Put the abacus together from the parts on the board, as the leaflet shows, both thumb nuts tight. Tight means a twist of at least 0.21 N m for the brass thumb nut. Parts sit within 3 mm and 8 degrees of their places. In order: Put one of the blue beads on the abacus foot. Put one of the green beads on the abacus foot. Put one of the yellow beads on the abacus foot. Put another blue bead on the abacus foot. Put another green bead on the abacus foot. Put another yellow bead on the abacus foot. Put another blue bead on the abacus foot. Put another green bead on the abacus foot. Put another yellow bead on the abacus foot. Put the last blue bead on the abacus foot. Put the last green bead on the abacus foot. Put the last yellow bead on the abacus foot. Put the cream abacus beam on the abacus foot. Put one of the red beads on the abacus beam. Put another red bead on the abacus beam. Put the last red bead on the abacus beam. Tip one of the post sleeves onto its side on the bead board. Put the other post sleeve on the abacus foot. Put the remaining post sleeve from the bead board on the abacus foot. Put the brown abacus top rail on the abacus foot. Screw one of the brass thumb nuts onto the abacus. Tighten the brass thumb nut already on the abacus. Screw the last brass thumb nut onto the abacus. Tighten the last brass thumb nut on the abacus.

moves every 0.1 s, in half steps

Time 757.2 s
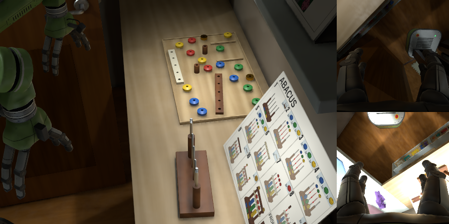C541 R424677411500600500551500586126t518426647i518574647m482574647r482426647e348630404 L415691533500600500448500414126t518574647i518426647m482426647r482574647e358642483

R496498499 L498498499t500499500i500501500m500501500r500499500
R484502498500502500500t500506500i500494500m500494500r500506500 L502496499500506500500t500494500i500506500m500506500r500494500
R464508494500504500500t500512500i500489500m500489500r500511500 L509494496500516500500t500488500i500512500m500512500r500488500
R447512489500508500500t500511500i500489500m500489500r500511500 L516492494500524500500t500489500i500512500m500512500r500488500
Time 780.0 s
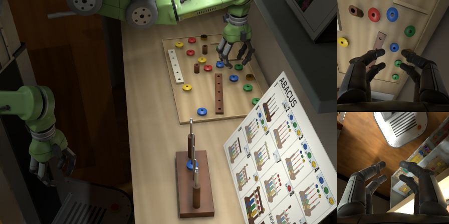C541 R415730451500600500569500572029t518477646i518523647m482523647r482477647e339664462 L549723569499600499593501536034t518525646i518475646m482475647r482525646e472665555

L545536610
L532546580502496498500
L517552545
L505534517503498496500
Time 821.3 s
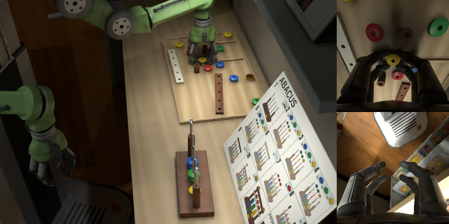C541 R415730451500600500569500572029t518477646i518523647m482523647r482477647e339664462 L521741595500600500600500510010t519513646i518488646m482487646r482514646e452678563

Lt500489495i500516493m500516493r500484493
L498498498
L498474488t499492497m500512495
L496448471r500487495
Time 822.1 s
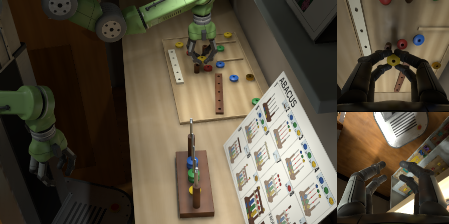C541 R415730451500600500569500572029t518477646i518523647m482523647r482477647e339664462 L519725574500600500599500511003t520509645i518491645m482491644r482512645e446676556

L489446375500498500500e483490467
L489446375
L487446376498498502500
L488446374
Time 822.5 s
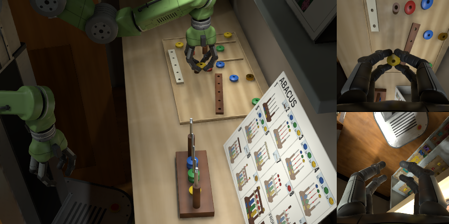C541 R415730451500600500569500572029t518477646i518523647m482523647r482477647e339663462 L517714548501600501599499512003t520509645i518491645m482491644r482512645e443673549

L488446374498498502500
L488448373498498502500
L488454373498498502500
L488458371498498502500
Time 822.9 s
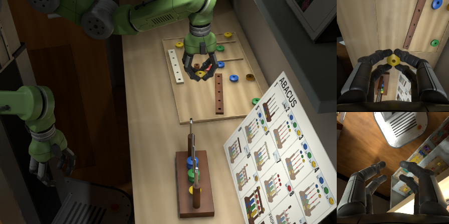C541 R415730451500600500569500572029t518477646i518523647m482523647r482477647e339663462 L515704522501600501599499513003t520509645i518491645m482491644r482512645e444665543

L488464369498498502500
L489468367
L487474366498498500500
L487480366498498500500
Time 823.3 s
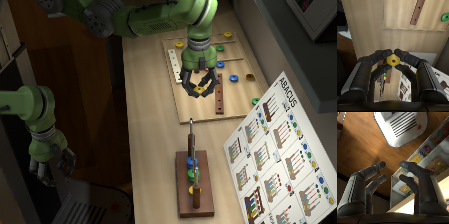C541 R415730451500600500569500572029t518477646i518523647m482523647r482477647e339663462 L513698495500600501599500515003t520509645i518491645m482491644r482512645e448658533

L485486364498498500500
L487492364498498500500
L487494364
L487496364496498499500
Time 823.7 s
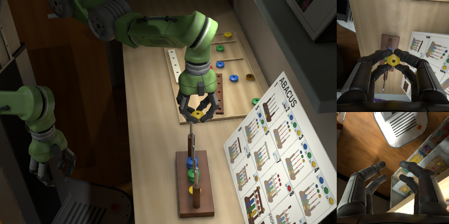C541 R415730450500600500569500572029t518477646i518523647m482523647r482477647e339663462 L510697467500600501599500516003t520509645i518491645m482491644r482512645e455652519

L487498366496496499500
L486498370
L488502395
L492504424
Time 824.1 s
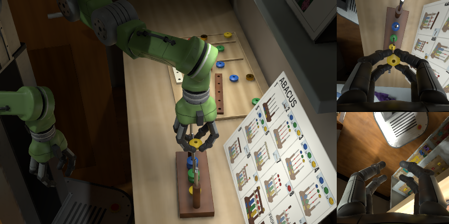C541 R415730450500600500569500572029t518477646i518523647m482523647r482477647e339663462 L508698443499600501598501518003t520509645i518491645m482491644r482512645e460645502

L494504461
hold
hold
hold
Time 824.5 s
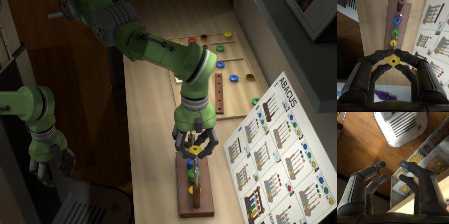C541 R415730450500600500569500572029t518477646i518523647m482523647r482477647e339663462 L508698439500600500598500517003t520509645i518491645m482491644r482512645e460644499

hold
hold
hold
hold
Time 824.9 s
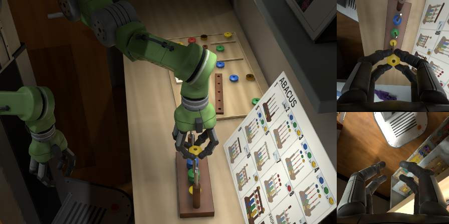C541 R415730450500600500569500572029t518477646i518523647m482523647r482477647e339663462 L508698439500600500598500517003t520509645i518491645m482491644r482512645e460644499

L499498504
hold
hold
hold
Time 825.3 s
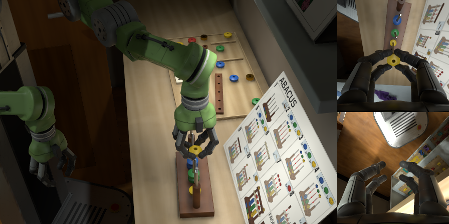C541 R415730450500600500569500572029t518477646i518523647m482523647r482477647e339663462 L508698439500600500598500517003t520509645i518491645m482491644r482512645e460644499

L497518504
L497536504
L497544504
L500538502
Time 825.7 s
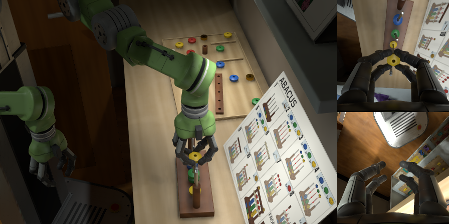C541 R415730450500600500569500572029t518477646i518523647m482523647r482477647e339663462 L508705439500600500598500517003t520509645i518491645m482491644r482512645e460647500

L497550504
L497564504
L497578504
L498582502
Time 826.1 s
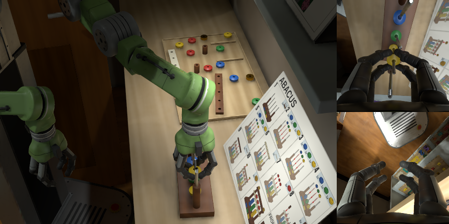C541 R415730450500600500569500572029t518477646i518523647m482523647r482477647e339663462 L508719439500600500598500517003t520510645i518491645m482491644r482512645e460652500

L498572502
L497552504
L497526504
hold
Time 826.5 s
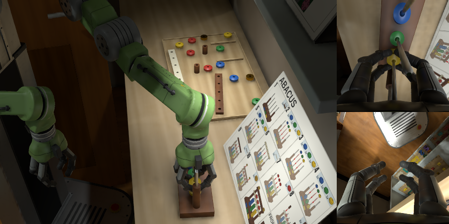C541 R415730450500600500569500572029t518477646i518523647m482523647r482477647e339663462 L508729439500600500598500517003t520510645i518491645m482491644r482512645e460655499

hold
hold
Lt499494497i500511495
Lt499499499i500505498m500504498r500493497
Lt499509501i500493501m500492501r500504500
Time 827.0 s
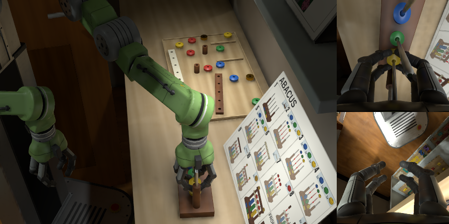C541 R415730450500600500569500572029t518477646i518523647m482523647r482477647e339663462 L508729439500600500598500517004t520511645i518491645m482490645r482513645e460656500

L500492502t499515502i500484502m500485502r500512501
L500468502t499515501i500483501m500483502r500513501
L500436502t499509501i500488501r500512501
L498402502t500503500i500495500m500495500r500505500
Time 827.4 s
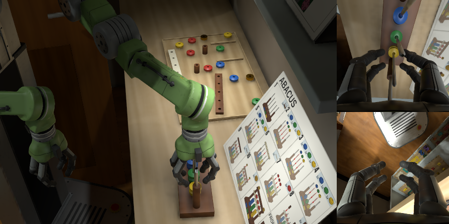C541 R415730450500600500569500572029t518477646i518523647m482523647r482477647e339663462 L508720439500600499598500518036t518526647i518474646m482474646r482526646e460654500

L499380506i500499500m500499500r500501500
L508378528502502500500t500499500
L517396557
L528440592502504502500
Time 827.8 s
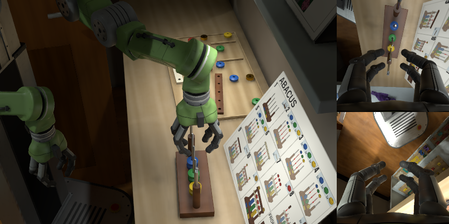C541 R415730450500600500569500572029t518477646i518523647m482523647r482477647e339663462 L510698447501600499599499516035t519525647i518474646m482474646r482526646e459647503

L536482617502506502500e500522567
L540514632502508502500
L542524632502508500500
L540530630502506500500
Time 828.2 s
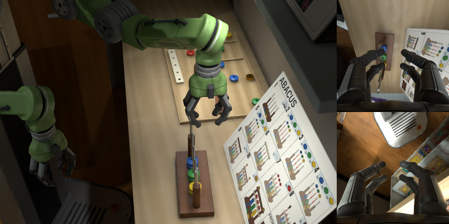C541 R415730451500600500569500572029t518477646i518523647m482523647r482477647e339664462 L518700473500600499599500511035t519525647i518474646m482474646r482526646e459653518

L540534628502506500500
L538536628502506500500
L539536626502508500500
L539536626502508500500
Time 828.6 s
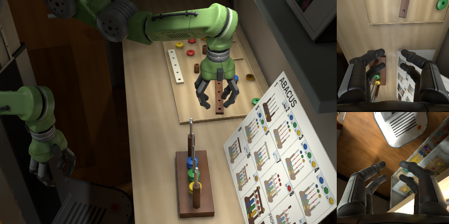C541 R415730450500600500569500572029t518477646i518523647m482523647r482477647e339663462 L526708499500600499600500506035t519525647i518474646m482474646r482526646e458660530

L539536626500506500500
L539534626500506498500
L539534626502506498500
L539534626502506498500
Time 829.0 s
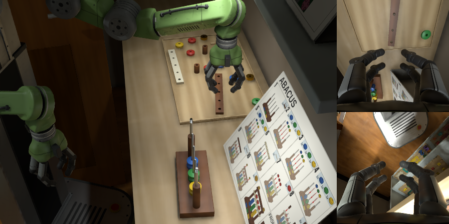C541 R415730451500600500569500572029t518477646i518523647m482523647r482477647e339663462 L535715525499600499600501502035t519525647i518474646m482474646r482526646e460664540

L539534626502506498500
L539534626500508498500
L539534624500508498500
L539536624502506498500
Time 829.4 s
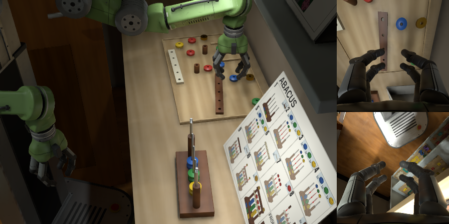C541 R415730451500600500569500572029t518477646i518523647m482523647r482477647e339663462 L543723551499600499600501496035t519525647i518474646m482474646r482526646e466666549

L536538615502506498500
L527546585
L515552549
L505536519
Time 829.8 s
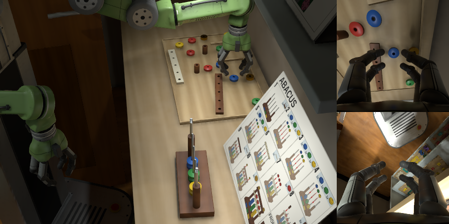C541 R415730451500600500569500572029t518477646i518523647m482523647r482477647e339663462 L548733567499600499600501494035t519525647i518474646m482474646r482526646e472666556

hold
hold
hold
hold
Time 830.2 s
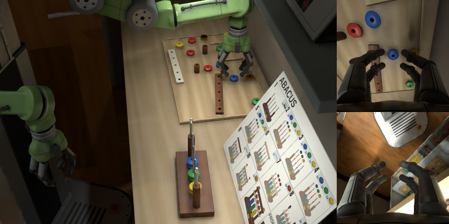C541 R415730451500600500569500572029t518477646i518523647m482523647r482477647e339664462 L548733567500600500600500494035t519525647i518474646m482474646r482526646e472667556

hold
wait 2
L498498498
L499498496
hold
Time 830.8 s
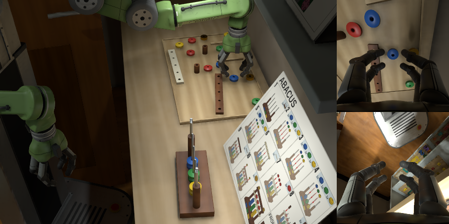C541 R415730451500600500569500572029t518477646i518523647m482523647r482477647e339664462 L548733567500600500600500494035t519525647i518474646m482474646r482526646e472667556

hold
hold
L498514500t500494500i500505500m500505500r500495500
L498530500t500489500i500511500m500511500r500490500
L498536500t500488500i500511500m500511500r500489500
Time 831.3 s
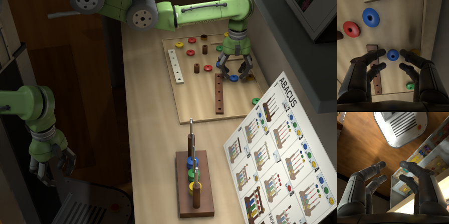C541 R415730451500600500569500572029t518477646i518523647m482523647r482477647e339664462 L548737566500600500600500494026t519520647i518478647m482478646r482522646e472668556

L498530500t500495500i500505500m500506500r500491500
L498518500t500497500i500505500m500505500r500495500
Lt500498499i500503499m500503499r500498499
Lt500494498i500509497m500509497r500493497
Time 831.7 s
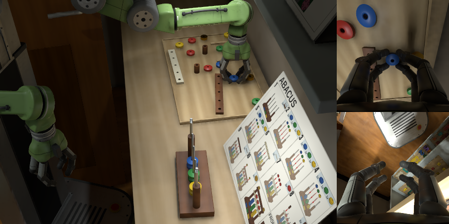C541 R415730451500600500569500572029t518477646i518523647m482523647r482477647e339663462 L548740567500600500600500494012t519513647i518485646m482485647r482514646e472668556

Lt500490495i500514494m500514494r500487494
Lt500489495i500514494m500514494r500486494
L496496499i500512495
L493472491i500511496
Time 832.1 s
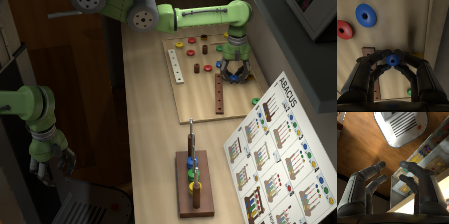C541 R415730451500600500569500572029t518477646i518523647m482523647r482477647e339664462 L548741566500600500600500494004t520509644i518489645m482490644r482510644e472668556

L490446476t499492497m500510496r500490496
L477434442500496500500e472506475
L461436411500492500500
L454440392500492500500
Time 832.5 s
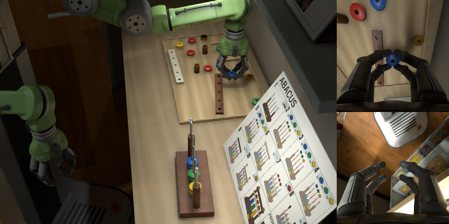C541 R415730451500600500569500572029t518477646i518523647m482523647r482477647e339664462 L544729556501600500600499497004t520509645i518489645m482490645r482510644e466670551

L453440387500492502500i500512494
L453440387500492502500
L455440386498492502500
L455442386498492502500
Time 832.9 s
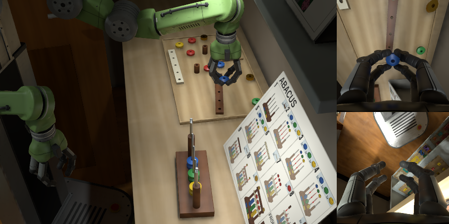C541 R415730451500600500569500572029t518477646i518523647m482523647r482477647e339664462 L534717533502600501600498503004t520509645i518489645m482490644r482510644e458668543

L453442385497492504500
L453444385499492504500
L454448383500492502500
L452454381500492502500
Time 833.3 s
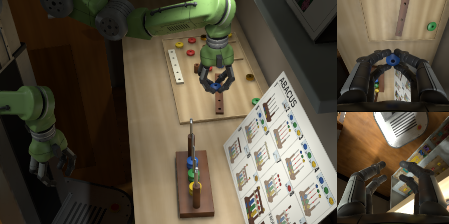C541 R415730451500600500569500572029t518477646i518523647m482523647r482477647e339664462 L525706509501600501600499508004t520509645i518489645m482490644r482510644e455662535

L450460381498492502500
L450466379498494502500
L451472377498494502500
L450480379498492502500
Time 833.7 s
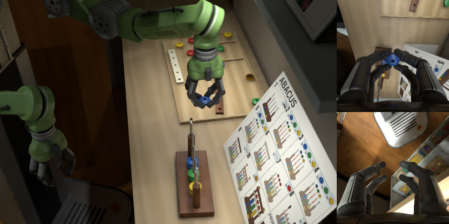C541 R415730450500600500569500572029t518477646i518523647m482523647r482477647e339664462 L516699484501600501599499513004t520509645i518489645m482490644r482510644e454655526

L452488383498492502500e501482445
L458496404t498492497i501513495m501510496r501491496e501490454
Re500500500 L471504431498498500500i501513495m501510496r501491496e499498465
L483504465i501513494m501510496r501491496
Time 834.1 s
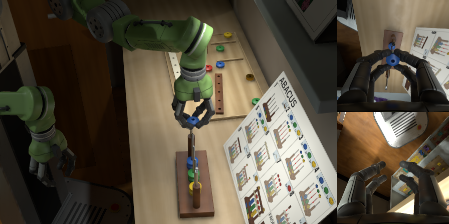C541 R415730450500600500569500572029t518477646i518523647m482523647r482477647e339664462 L507698464500600501599500517004t520509645i518489645m482490645r482510644e454652516

Lt498493497i501512495m501509497r501491497
Li501510495m501507497r501493497
Lt498494497i502509496m502506498r502494498
Lt498495498i502508497m502505498r502495498
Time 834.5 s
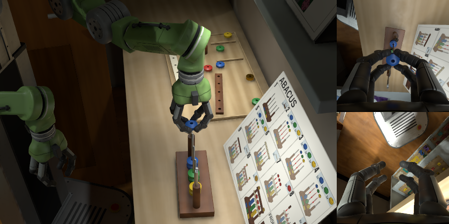C541 R415730450500600500569500572029t518477646i518523647m482523647r482477647e339664462 L507698462500600500598500517005t519509645i518489645m482490645r482510645e454652516

Li502508497m502505498r502495498
Li502508497m502505498r502495498
Lt498495498i502507497m502505498r502495498
Li502507498m502504499r502496499
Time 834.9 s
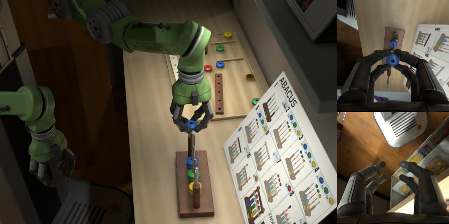C541 R415730450500600500569500572029t518477646i518523647m482523647r482477647e339664462 L507698462500600500598500517005t519510646i518489645m482489645r482510645e454653516

L499500504t498496498i502507498m502504499r502496499
Li502507498m502504499r502496499
Li502506497m502504499r502497499
Li502505498m502503499r502498499
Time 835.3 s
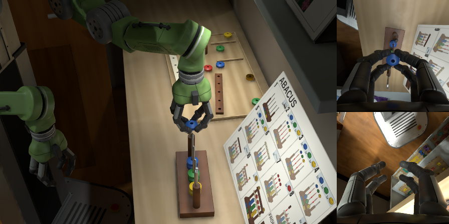C541 R415730450500600500569500572029t518477646i518523647m482523647r482477647e339664462 L507698463500600500598500517006t519510646i518489645m482489646r482511645e454653516

Lt499497499i502505498m502502499r502498499
L500508502i502505498m502502499r502498499
L500528502i502506498m502503499r502497499
L500540502t499496498i502506498m502503499r502497499
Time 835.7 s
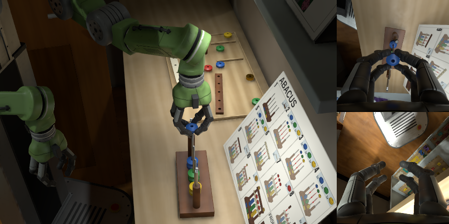C541 R415730450500600500569500572029t518477646i518523647m482523647r482477647e339664462 L507702463500600500598500517006t519510646i518489645m482489645r482511645e453654516

L500540502i502505498m502503499r502497499
L500542502500500500500i502505498m502502499r502497499
L499558504i502506497m502503499r502497499
L499572504t498495498i502507497m502504498r502495498
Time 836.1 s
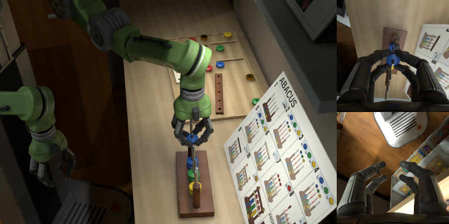C541 R415730450500600500569500572029t518477646i518523647m482523647r482477647e339664462 L507713462500600500598500517006t519510645i518489645m482489645r482511645e453659516

L498582502t498494498i502508497m502505498r502494498
L498578502t498494497i502509496m502506497r502494497
L497562504i502509496m502506497r502494497
L497538504i502508497m502505498r502494498
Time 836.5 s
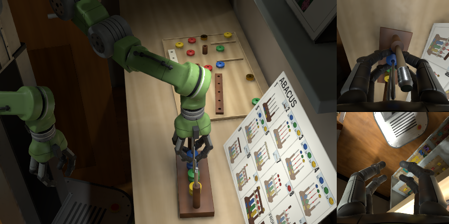C541 R415730450500600500569500572029t518477646i518523647m482523647r482477647e339664462 L507727462500600500598500517005t519510645i518489645m482490645r482511645e453665517

L498518502t499493497i502509496m502507498r502493498
Lt499491496i502511495m502509497r502491496
Li502512495m502510496r502490496
Li502512495m502509496r502490496
Lt499496498i501506497m501504498r501495498
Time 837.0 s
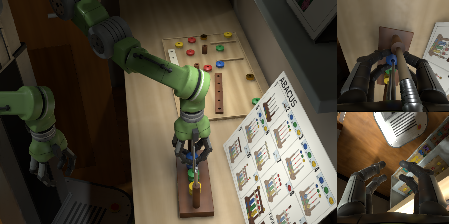C541 R415730450500600500569500572029t518477646i518523647m482523647r482477647e339664462 L507729462500600500598500517004t519510645i518489645m482490645r482510645e453666517

L499496504t500501500i500499500m500500501r500500501
Lm500499500r500501500
Lt500502500i500499500m500498500r500502500
L498480502t500502500i500498500m500498499r500502499
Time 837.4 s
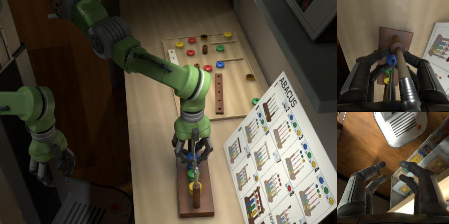C541 R415730450500600500569500572029t518477646i518523647m482523647r482477647e339664462 L507728463500600500598500517009t520512645i518487645m482488645r482513646e453665517

L498452502t499503500i500497500m500497500r500502500
L500414502t499510500i500490500m500490500r500509500
L498384502t499515501i500486501m500486501r500514501
L503374519i500490501r500513501
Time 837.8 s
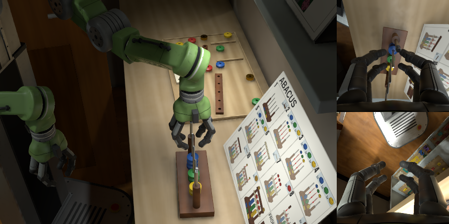C541 R415730450500600500569500572029t518477646i518523647m482523647r482477647e339664462 L507709463501600499598499517032t519524646i518476646m482477646r482523646e453660517

L510388550t500505501i500496501m500495501r500506501
L519426586t500499500r500500501
L526468618502498502500t500498500r500498500
L529502636
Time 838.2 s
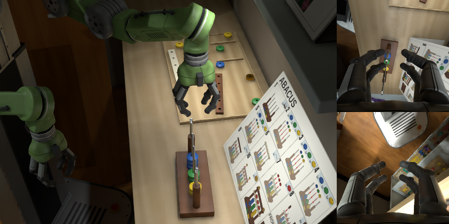C541 R415730450500600500569500572029t518477646i518523647m482523647r482477647e339664462 L511697482501600499598500518035t519526646i518474647m482474647r482526647e452654524

Re500498500 L530518640e486528561
L529524638502498500500e487532555
Re500500498 L529530636e490532551
Re500498498 L529532638e493532545
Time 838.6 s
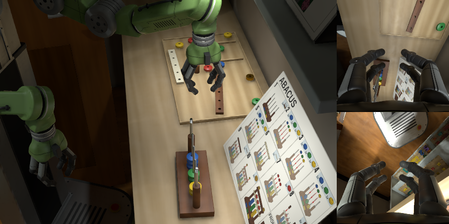C541 R415730451500600500569500572029t518477646i518523647m482523647r482477647e339664462 L517702510500600499598500519035t519525646i518475647m482474647r482525647e449660536

L529532636502498500500
L529534636
L529534636
L529532638
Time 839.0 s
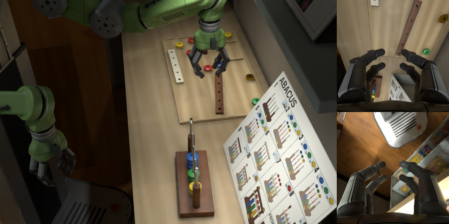C541 R415730451500600500569500572029t518477646i518523647m482523647r482477647e339663462 L523709538500600499598500520035t519525646i518475647m482474647r482525646e449665545

L529532636
L529532636502498498500
L529532636
L529532636502498498500
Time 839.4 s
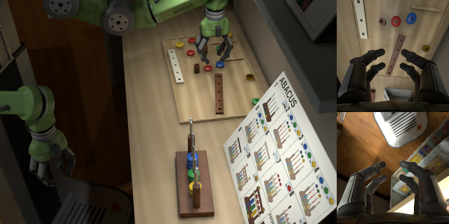C541 R415730451500600500569500572029t518477646i518523647m482523647r482477647e339663462 L529715566500600499598501521035t519525646i518475647m482474647r482525646e454668553

L529532636
L527532636502498498500
L527530636
L529530636502498498500
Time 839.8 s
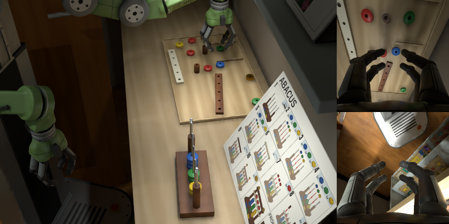C541 R415730451500600500569500572029t518477646i518523647m482523647r482477647e339663462 L535722594499600499598501522035t519525646i518475647m482474647r482525646e463668564

L529532634
L523540613
L514550575
L506546537
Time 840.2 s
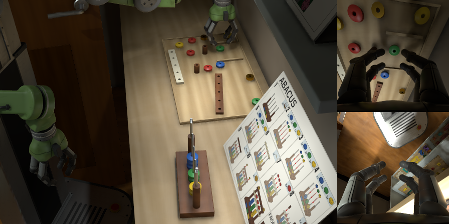C541 R415730451500600500569500572029t518477646i518523647m482523647r482477647e339663462 L540732614499600499597502522035t519525646i518475647m482474647r482525646e472663576

L500524514
hold
hold
hold
